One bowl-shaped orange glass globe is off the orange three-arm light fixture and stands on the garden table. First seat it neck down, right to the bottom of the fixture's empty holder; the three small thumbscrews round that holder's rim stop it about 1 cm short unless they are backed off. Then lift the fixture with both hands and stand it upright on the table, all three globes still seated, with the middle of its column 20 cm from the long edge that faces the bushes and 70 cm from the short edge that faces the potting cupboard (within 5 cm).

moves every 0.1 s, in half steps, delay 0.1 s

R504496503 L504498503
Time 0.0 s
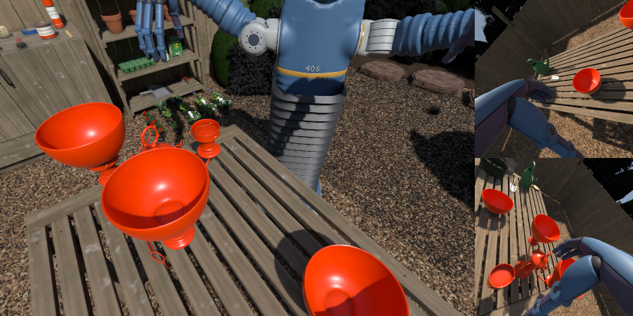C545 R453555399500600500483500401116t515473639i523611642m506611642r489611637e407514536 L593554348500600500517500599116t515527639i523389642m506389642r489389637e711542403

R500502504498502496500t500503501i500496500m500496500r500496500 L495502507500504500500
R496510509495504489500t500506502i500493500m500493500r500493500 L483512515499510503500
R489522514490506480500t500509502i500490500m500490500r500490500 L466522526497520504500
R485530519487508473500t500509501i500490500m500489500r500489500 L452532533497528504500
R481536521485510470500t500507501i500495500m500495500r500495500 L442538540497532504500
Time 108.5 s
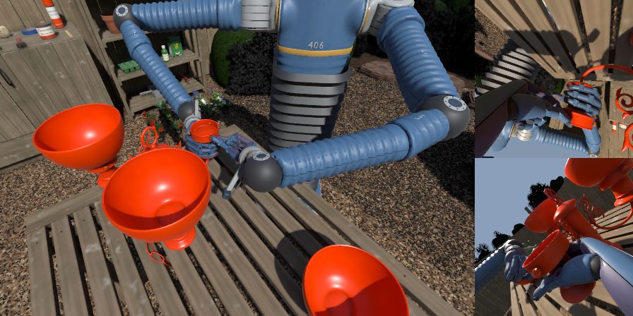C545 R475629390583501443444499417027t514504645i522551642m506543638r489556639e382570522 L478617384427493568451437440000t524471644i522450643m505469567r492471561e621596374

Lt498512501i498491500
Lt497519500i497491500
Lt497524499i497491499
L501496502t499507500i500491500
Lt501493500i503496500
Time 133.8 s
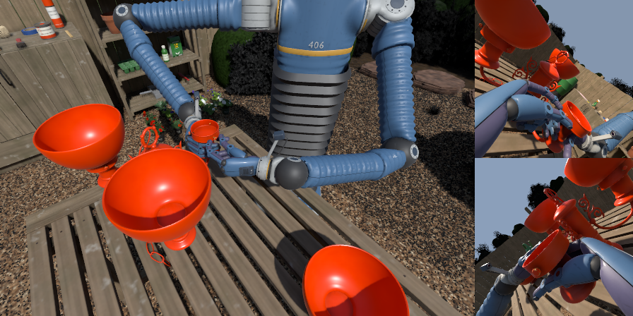C545 R475629390583500444444499417027t515504645i522551642m506543638r489556639e382570522 L476620382443503582581516556009t523478645i523438642m505469567r492471561e629658406

L497494499440500572500
L498492501439500571500e397538563
L499490503439502571500e427500519
L499490503439502571500e457468477
L500490500437500572500e471448452
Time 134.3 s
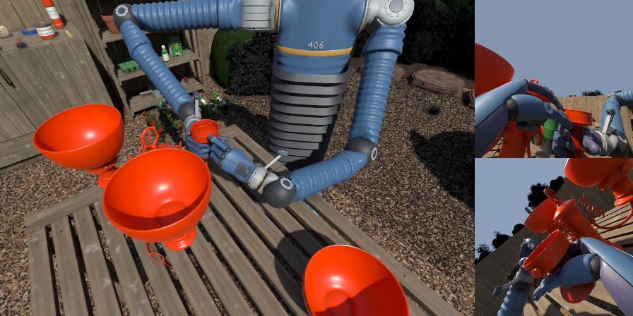C545 R475629390583500444444499417027t515504645i522551642m506543638r489556639e382570521 L475619381439511578548584526009t523478645i523438642m505469567r492471561e610665416

L501490502440500568500e477442445
L502490504452500555500e481444449
L502494504468500538500e486458462
L501494502483500520500
hold
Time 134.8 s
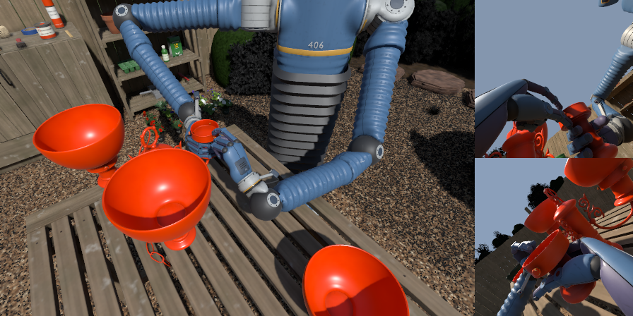C545 R475629390583500444444499417027t515504645i522551642m506543638r489556639e382570521 L475618381433512574508599492009t523478645i523438642m505469567r492471561e608654406

hold
L503496501
Lt500497500i500505500
Lt500494500i501509501
Li500509500
Li500508500
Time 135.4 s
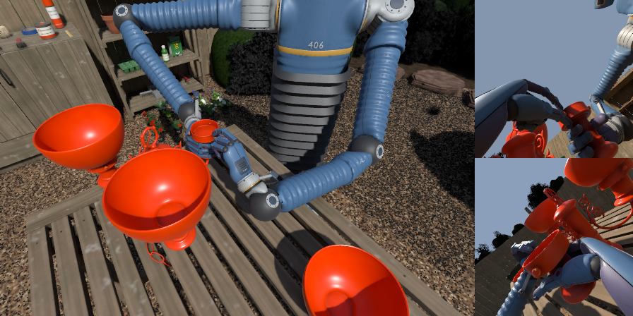C545 R475629390583500444444499417027t515504645i522551642m506543638r489556639e382570522 L475618381434512574508599491002t523474645i524444643m505469567r492471561e607654406

Li498513497
Li498513497
Lt500498500i498513496
Lt499495499
Lt499493499
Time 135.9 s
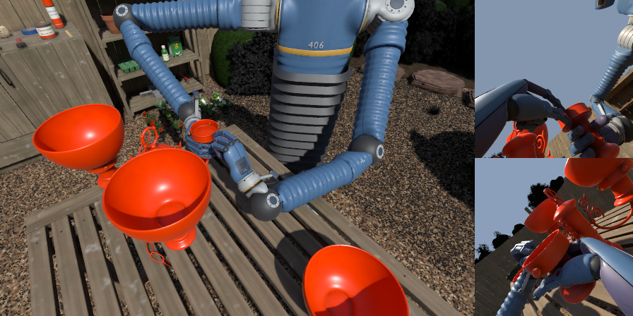C545 R475629390583500444444499417027t515504645i522551642m506543638r489556639e382570522 L475617381434511574508599492000t523472645i524450644m505469567r492471561e607654406

Lt499491499
Lt500492499
hold
Lt501495500
Lt502497500
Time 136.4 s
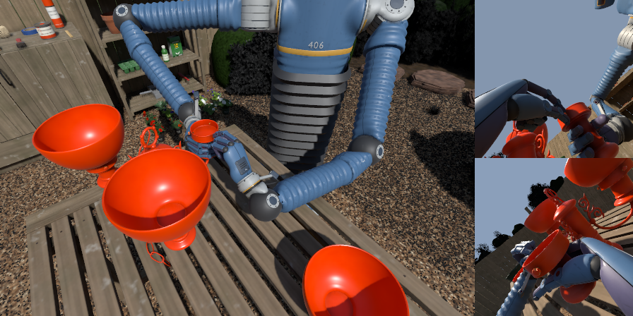C545 R475629390583500444444499417027t515504645i522551642m506543638r489556639e382570522 L475618381434512574508599492000t522469644i525449644m505469567r492471561e607654406

L502498504503500496500
L502500504513500485500
L499502503524500472500
L499502503536500460500t500501500e526514507
L501504502544500449500t500502500
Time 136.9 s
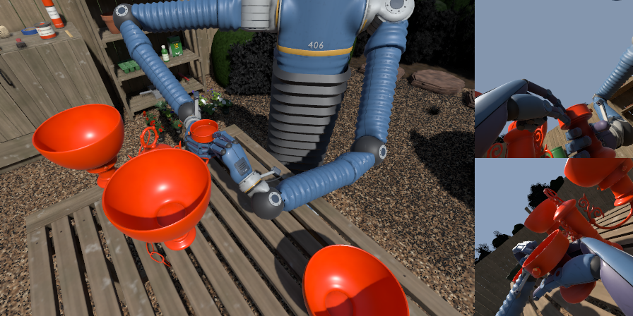C545 R475629390583500444444499417027t515504645i522551642m506543638r489556639e382570522 L475618381436511576526596507000t523471644i525449644m505469567r492471561e612656407

L502504504547500445500t499502500
L504504503548500445500
L504506504549500446500t499500500e560486477
L504506504549498446500t500498500e555482477
L504504504547498445500
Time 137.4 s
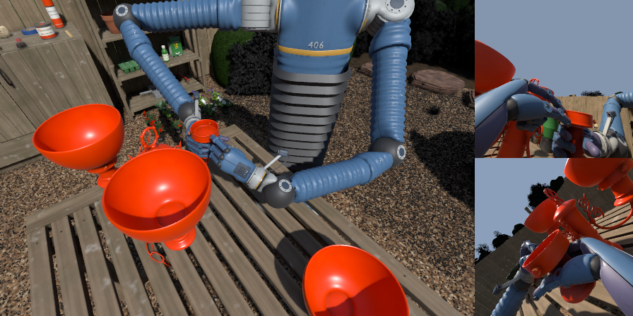C545 R475629390583500444444499417027t515504645i522551642m506543638r489556639e382570522 L475619381441507581566562543000t522473644i525450644m505469567r492471561e627653402

L504504504547500445500
L505504506548500445500e556424443
L505502506548500445500e544426449
L505500506548500445500t501498500e539408445
L505500506546500444500t501497500
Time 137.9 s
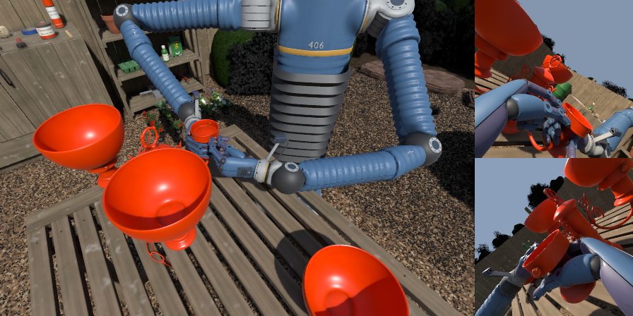C545 R475629390583500444444499417027t515504645i522551642m506543638r489556639e382571522 L476620382443500582582509557000t522473644i524451643m505469567r492471561e639639391

L506498508546500444500t502495500
L508498507547500445500t502492499
L507498505547500445500t502490499e498378456
L507496505546500444500t502489499e487384464
L505496506546500444500e480404474
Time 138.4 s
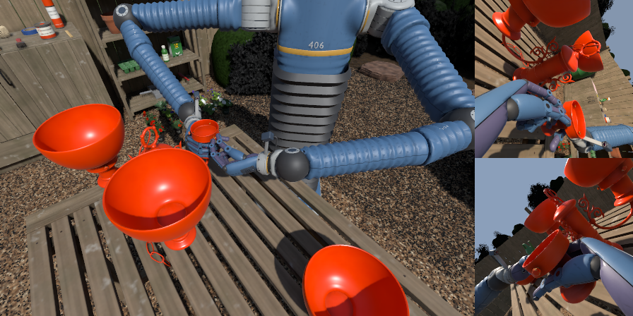C545 R475629390582500443443499418027t515504645i522551642m506543638r489556639e382570522 L477620383441492580568441544000t523472644i524451644m505469567r492471561e646601375

L505494506547500445500e474414479
L504494504547502445500e468428485
L504492504547502445500e462452490
L503492505547502445500e460480496
L503492505548502445500e459494498
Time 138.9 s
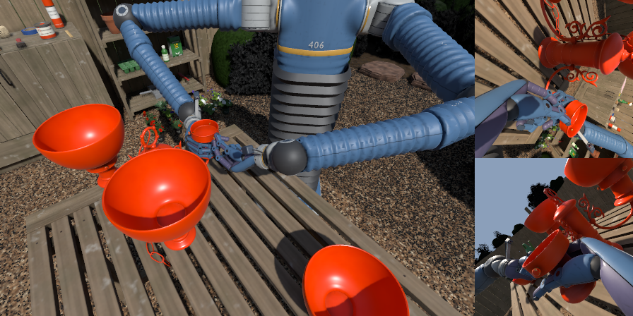C545 R475629390583500444444499417027t515504645i522551642m506543638r489556639e382570522 L478619383436488576529405509000t523471644i524451644m505469567r492471561e640586371

L503492505548502445500e455506500
L502490504547502445500e453522504
L502492504547502445500e450540507
L502492504549502446500e446542509
L500492504549500446500e445542510
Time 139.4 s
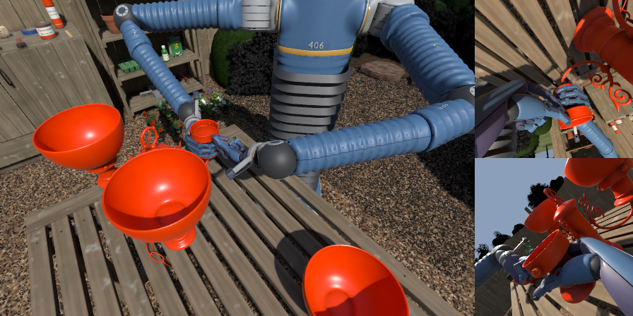C545 R475629390583500444444499417027t515504645i522551642m506543638r489556639e382571522 L478618383430489571481408467000t524471644i524451644m505469567r492471561e630591372

L500490504545502451500e448544513
L500492504537502462500e453542513
L502494504525502474500
hold
L502496504
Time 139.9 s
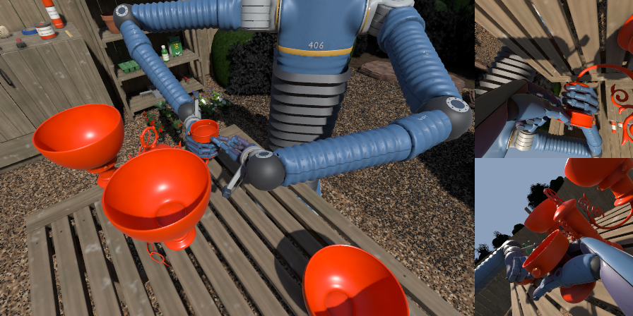C545 R475629390583500444444499417027t515504645i522551642m506543638r489556639e382570522 L478617383427492568455430444000t524470644i524451644m505469567r492471561e623596374

hold
L500496504501500502500
hold
Lt499506500i500496500
Lt498514500i499491500
Lt497520500i498491500
Li499490500
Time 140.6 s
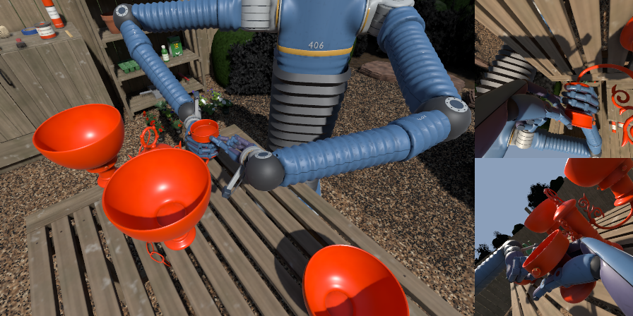C545 R475629390583500444444499417027t515504645i522551642m506543638r489556639e382570522 L477617384427492568455430444005t523478645i524445644m505469567r492471561e622597374

Lt500501500i501493500
Lt501492500
Lt501490500i500500499
Lt501494500
Li499502499
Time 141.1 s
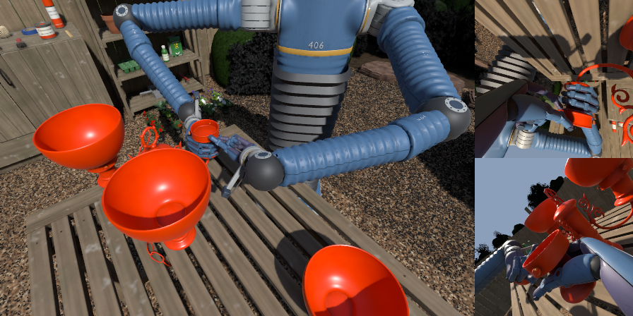C545 R475629390582500443443499418027t515504645i522551642m506543638r489556639e382570522 L477617384427492568456430444009t523478645i523438643m505469567r492471561e622597374

hold
hold
L517496489490500512500
L531496478476500528500
L538500470455500549500
L531502473440500568500
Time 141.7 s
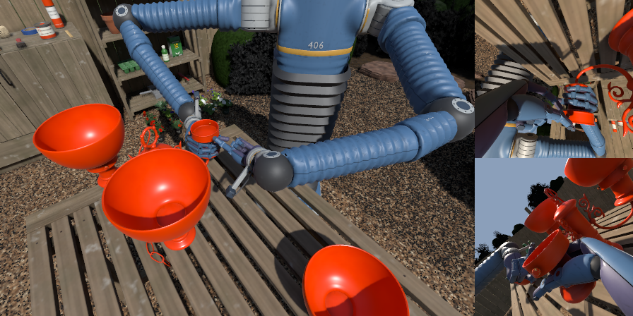C545 R475629390582500443443499418027t515504645i522551642m506543638r489556639e382570522 L482617380429490570471414457009t523478645i523439642m505469567r492471561e630598374

L528504484430494575500e581542511
L525504496427486577500e597552519
R504496500e500506496 L523504506424480576500e598562527
Re500506496 L520504513422476572500
R506498499 L519500515420474569500
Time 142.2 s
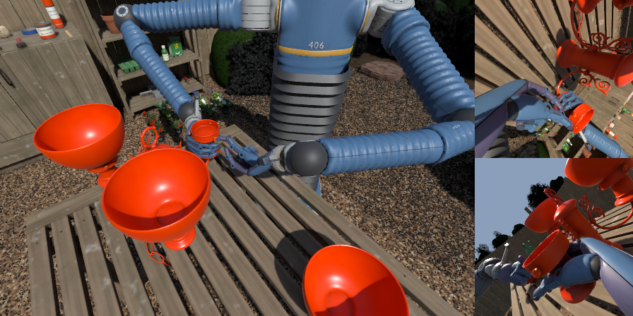C545 R475629390582500443443499418027t514504645i522551642m506543638r489556639e382571522 L487619378429489570530406516009t523478645i523439642m505469567r492471561e649609377

R507498496 L519500515419474565500
R509498496e501506488 L519500515427474555500
R509498496 L516498514436476543500
R507498496 L513496513442480536500
R509498496 L514498515445482532500
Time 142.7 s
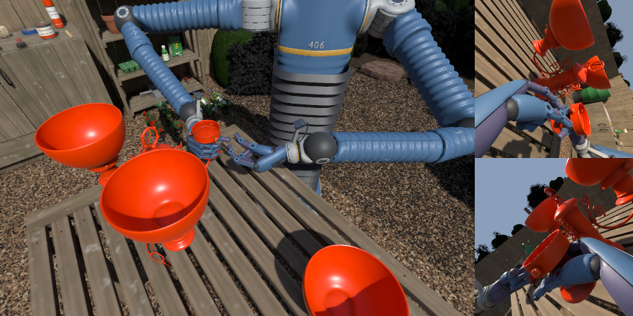C545 R476629389582500443443499418027t515504645i522551642m506543638r489556639e382572521 L491620381418497558555465576009t523478645i523439642m505469567r492471561e668623387

R509498496 L513496516445482530500
R509498496 L513496513446480527500
R511496495e499504489 L513496513442478527500
R511496495e501508488 L515496517429474529500
R513498494e499508489 L517496521419470527500
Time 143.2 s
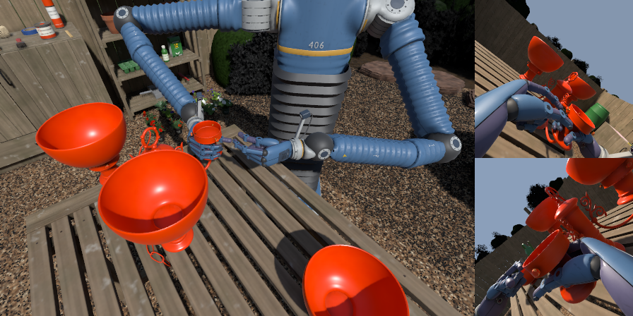C545 R477629388582501442442499418027t515504645i522551642m506543638r489556639e382572520 L494619383410503544544516588009t523478645i523439642m505469567r492471561e668648403

R513496494 L517492525409468523500
R513498494 L516492528401464521500
R513498491 L513490531395464514500
R512498492e502508486 L511492535394462506500
R510498493 L507490537394462499500
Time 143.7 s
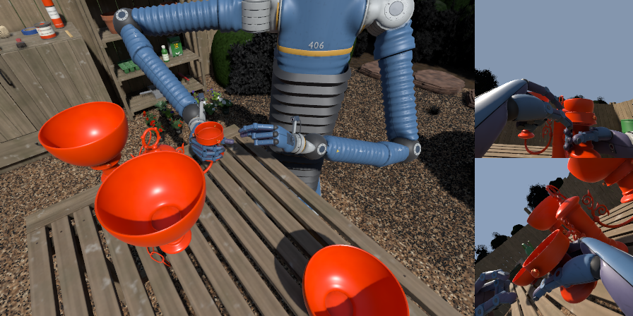C545 R479629386582501442442499418027t515504645i522551642m506543638r489556639e382574517 L497618389401512503513591540009t523478645i523439642m505469567r492471561e660676431

R509498496 L504490540395464492500
R509498496 L499490543397464482500
R509496496 L496492542398464475500
L490492543399464468500
L487492542403466463500
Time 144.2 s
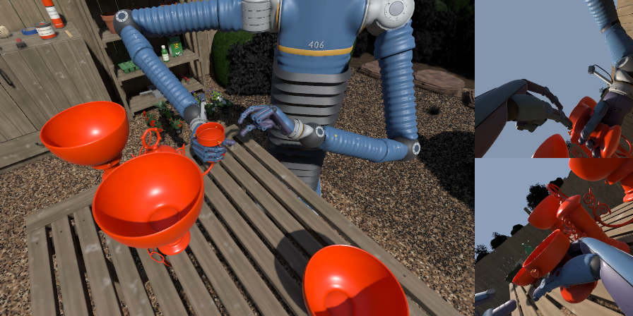C545 R480629385582501442442499418027t515504645i522551642m506543638r489556639e382574516 L496617397410511458531585457009t523478645i523439642m505469567r492471561e664672427

L486492538418470461500e523382368
L487494531431474461500e506376374
L486498530437476460500e486380386
L483498529435476454500e462382396
L481500530435474450500e437400411
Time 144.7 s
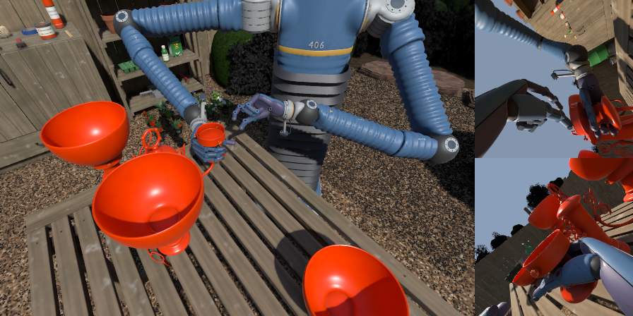C545 R480629385582501442442499418027t515504645i522551642m506543638r489556639e382574516 L493616404427503431567526430009t523478645i523439642m505469567r492471561e664643398

L480498528433474442500e413422429
L477500530431472434500e385420435
L473500527432472427500e358386426
L472500521435474423500e337358429
L473502513437474418500
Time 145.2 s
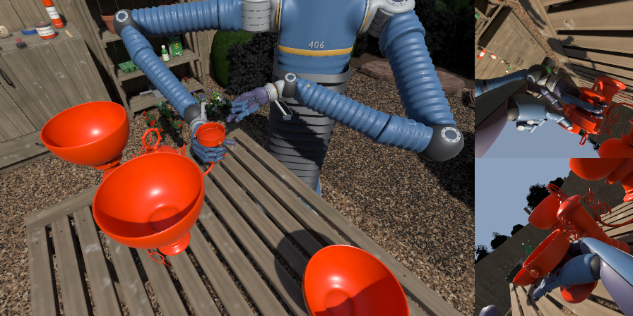C545 R480629385582500442442499418027t515504645i522551642m506543638r489556639e382574516 L488616409443494418574453452009t523478645i523439642m505469567r492471561e642625383

L473502509439474414500
L476502505443476412500e327382499
L479502502445478411500e352462527
L485500501453482419500e390534539
L492502497465488435500e431558537
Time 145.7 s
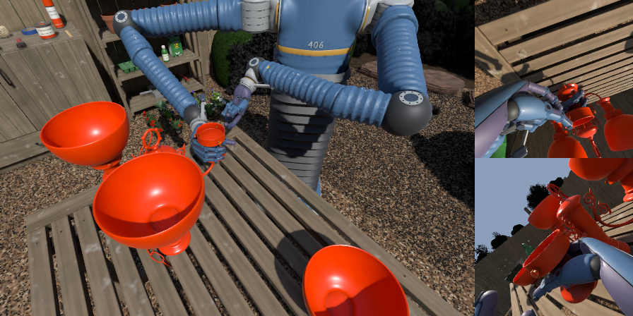C545 R480629385582500442442499418027t515504645i522551642m506543638r489556639e382574515 L482618410452487413517402505009t523478645i523439642m505469567r492471561e601594377

L497500495479494457500e462546526
hold
R504498500 L501498502498498496500
L501496502500500500500
hold
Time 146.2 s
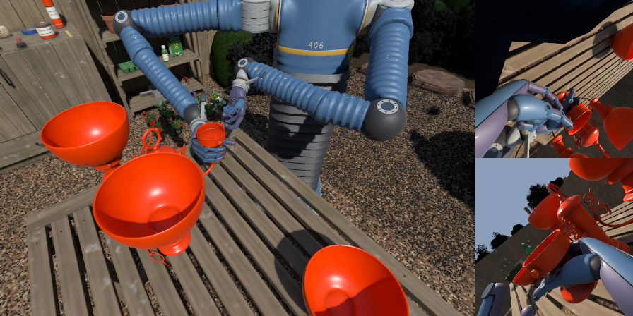C545 R480629385582501442442499418027t515504645i522551642m506543638r489556639e382574515 L481618410452488413490402519009t523478645i523439642m505469567r492471561e592602382

hold
L496498496501496502500e493518508
L488498490501494502500e489532514
L484500486500492500500e487544518
L482498482500492500500e484532517
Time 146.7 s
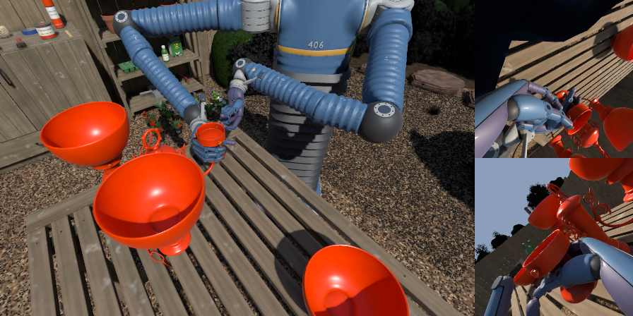C545 R480629385582501443443499418027t515504645i522551642m506543638r489556639e382574515 L479619408454488412490402518009t523478645i523439642m505469567r492471561e591605383

L484498481500494500500e487514509
L487494484e491500504
L494496487
L498494492
hold
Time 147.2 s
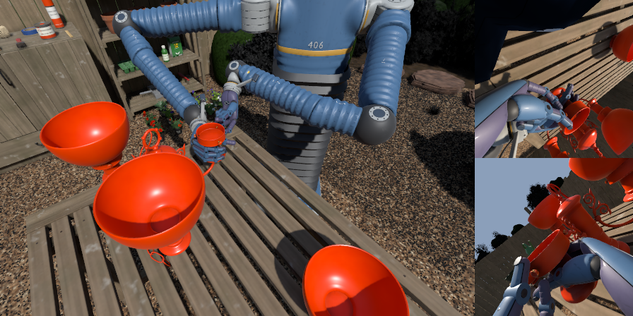C545 R480629385582501443443499418027t515504645i522551642m506543638r489556639e382574515 L475619403458489410489402518009t523478645i523439642m505469567r492471561e589609385

Rt499512501i499490497
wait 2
Lt500493500i501509501
hold
Li500510500
Li498512498
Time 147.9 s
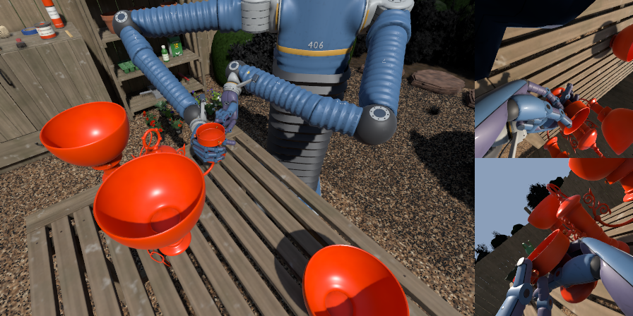C545 R480629385582501443443499418028t514504645i523551643m506543638r490556639e382574515 L475619403457489410489402517002t523473645i525443644m505469567r492471561e589609385

L501494497t499496499i498514496
Lt499494499
Lt499492499
Lt500492499i497512496
Lt500492499
Rt501512501i498489496
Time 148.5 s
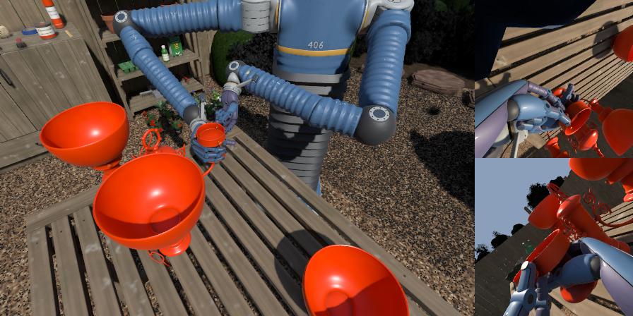C545 R480629384582501443443499418028t514504645i523551643m506543638r490556639e382574515 L475619403457489410489402517000t522471644i525444646m505469567r492471561e589609385

hold
hold
Le492484497
Le489460492
Le487444488
Le485432487
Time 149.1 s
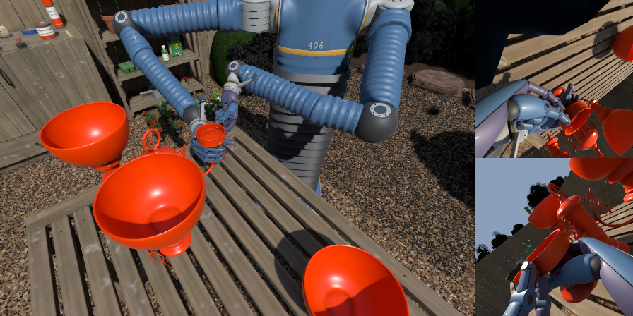C545 R480629384582501443443499418028t515503645i523551642m506543638r490556639e382574515 L475619403458489410489402517000t522470644i525443646m505469567r492471561e588602384

Le484434490
Le483432493
L501494497499500503500e486438494
L501494497504500512500e501486497
L502492499510500524500
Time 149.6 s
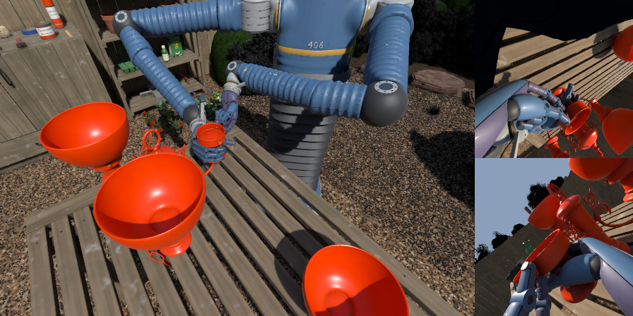C545 R480629385582501443443499418028t515503645i523551642m506543638r490556639e382574515 L475619404458488410492402516000t522470644i525443646m505469567r492471561e587589381

L501492497519500542500
L501490497524500557500
L501490497528500564500
L501490497527500567500
L501492497527500567500
